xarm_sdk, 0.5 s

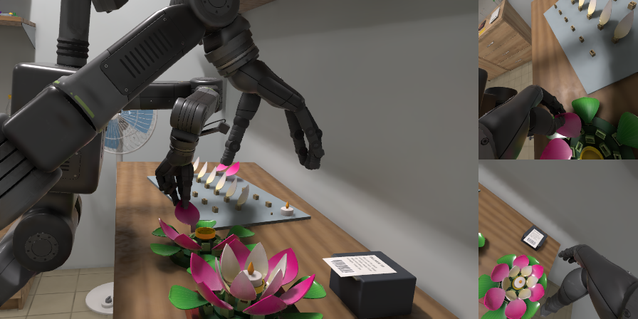R 329 -462 302, 0 0 -100, 100 0 0, 96, tips 15 -12 123, 21 106 124, 4 106 125, -13 107 122, -28 104 102. L 273 -27 95, 12 -28 -95, 34 -89 30, 0, tips 15 -40 124, 24 -53 126, 7 -53 125, -10 -43 56, -22 -42 51. Base. Camera 129 -1041 425, 26 94 -21, 97 -25 6
right.set_servo_cartesian([328.8, -462.3, 302.2, -179.9, 0.0, 90.0])
right.set_gripper_position(850)
right.move_thumb(15.0, -12.1, 123.1)
right.move_index(21.1, 105.7, 124.2)
right.move_middle(4.0, 106.3, 125.3)
right.move_ring(-12.5, 106.7, 121.6)
right.move_little(-28.1, 104.4, 102.2)
left.set_servo_cartesian([273.0, -26.5, 94.9, 162.3, -0.5, 21.0])
left.set_gripper_position(0)
left.move_thumb(14.9, -39.9, 123.9)
left.move_index(23.6, -53.0, 125.5)
left.move_middle(6.6, -52.6, 125.1)
left.move_ring(-10.5, -42.7, 55.6)
left.move_little(-21.9, -41.7, 51.1)
base.move(0.0, 0.0, 0.0)

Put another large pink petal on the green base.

right.set_servo_cartesian([328.8, -462.4, 302.2, -179.9, -0.1, 90.0])
right.move_thumb(14.9, -12.0, 123.1)
left.set_servo_cartesian([273.3, -25.9, 81.5, 162.1, -0.9, 21.0])
left.move_thumb(15.1, -47.9, 121.2)
left.move_index(22.3, -49.5, 124.0)
left.move_middle(5.8, -48.9, 123.0)
left.move_ring(-10.7, -43.0, 55.2)
left.move_little(-21.4, -41.6, 51.2)
